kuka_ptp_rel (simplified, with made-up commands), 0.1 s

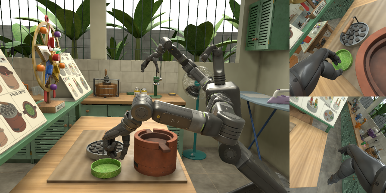R joints 136 40 -82 87 -90 98 -134, 518 -200 354, 0 0 -100, 100 0 0, 96, tips 15 -12 123, 21 106 124, 4 106 125, -13 107 122, -28 104 102. L joints 117 97 -94 78 103 -72 -31, 406 633 91, 0 0 -100, -98 19 0, 18, tips 15 -30 124, 23 -64 126, 6 -64 125, -10 -40 66, -21 -39 60. Torso joints 191. Base. Camera 104 1332 442, 28 -95 -17, -96 -29 3

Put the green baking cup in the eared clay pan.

L: PTP_REL {A1 -0.48, A2 0.16, A3 -0.38, A4 0.13, A5 0.30, A6 0.81, A7 -0.27}
L: GRIP(18.9)
